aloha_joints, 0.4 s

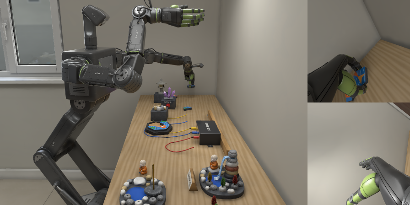R joints 86 20 -32 108 21 -90 142, 558 -93 624, 72 67 15, 69 -69 -23, 96, tips 15 -12 123, 21 106 124, 4 106 125, -13 107 122, -28 104 102. L joints 84 71 -98 41 62 -63 70, 420 785 106, -1 2 -100, -3 -100 -2, 46, tips 15 -15 124, 24 -76 125, 6 -77 125, -10 -42 58, -22 -41 52. Torso joints 409. Base. Camera 753 -1347 579, -27 92 -27, 96 28 -1
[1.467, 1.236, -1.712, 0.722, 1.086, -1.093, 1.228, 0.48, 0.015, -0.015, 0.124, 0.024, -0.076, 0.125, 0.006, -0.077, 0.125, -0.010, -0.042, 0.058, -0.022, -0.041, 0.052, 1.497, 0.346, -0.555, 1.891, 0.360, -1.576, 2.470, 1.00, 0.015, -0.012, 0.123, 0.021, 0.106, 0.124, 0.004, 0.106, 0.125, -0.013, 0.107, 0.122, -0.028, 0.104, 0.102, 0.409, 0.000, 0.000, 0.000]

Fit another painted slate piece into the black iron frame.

[1.448, 1.231, -1.722, 0.715, 1.099, -1.072, 1.239, 0.33, 0.016, -0.023, 0.124, 0.023, -0.073, 0.125, 0.006, -0.073, 0.124, -0.010, -0.041, 0.058, -0.021, -0.040, 0.053, 1.473, 0.354, -0.558, 1.916, 0.351, -1.572, 2.480, 1.00, 0.015, -0.012, 0.123, 0.021, 0.106, 0.124, 0.004, 0.106, 0.125, -0.013, 0.107, 0.122, -0.028, 0.104, 0.102, 0.425, 0.000, 0.000, 0.000]
